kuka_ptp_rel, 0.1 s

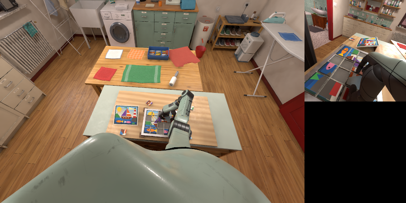R joints -24 35 44 31 -106 -98, 462 271 34, -26 -24 -94, -65 76 -1, 27, tips 22 24 129, 22 87 131, 8 53 77, -13 50 69. Torso joints 744. Base. Head 46 55. Camera 80 52 912, 39 41 -82, 72 -69 0

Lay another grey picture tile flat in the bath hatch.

GRIP(29.1)
SET_ring({ring_x 0.0, ring_y -0.3, ring_z 1.7})
